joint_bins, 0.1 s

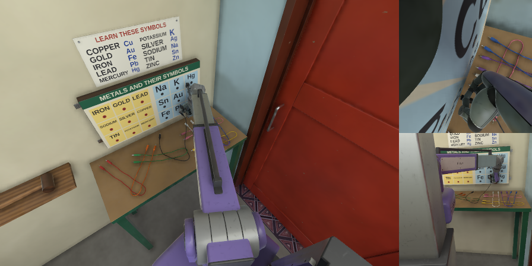R joints 38 84 218 19 -73 72, 699 -379 103, 50 64 -58, -9 -64 -77, 0, tips 18 41 102, 21 50 99, 7 33 70, -8 29 64, -17 30 57. Torso joints 657. Base. Camera 12 116 855, 48 -46 -74, -69 -72 0

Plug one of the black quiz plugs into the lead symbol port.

128 128 128 128 128 128 0 128 129 127 128 128 127 128 128 128 128 128 128 128 128 128 128 128 128 128
